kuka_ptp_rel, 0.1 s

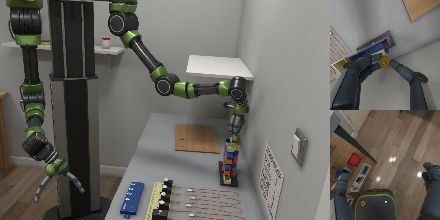R joints 4 -12 95 47 -65 61, 488 -168 810, 50 0 -87, 0 -100 0, 126, tips 0 -88 137, 12 87 139, -12 87 139. L joints 38 38 65 -35 -94 -109, 532 646 1001, 2 -7 -100, -42 91 -8, 17, tips 0 18 144, 12 -16 145, -12 -16 146. Torso joints 715. Base. Camera 1576 -266 1556, -84 42 -33, 43 90 5

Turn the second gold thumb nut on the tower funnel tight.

L: PTP_REL {A1 0.83, A2 -1.26, A3 2.16, A4 5.70, A5 4.36, A6 -11.95}
L: GRIP(2.3)
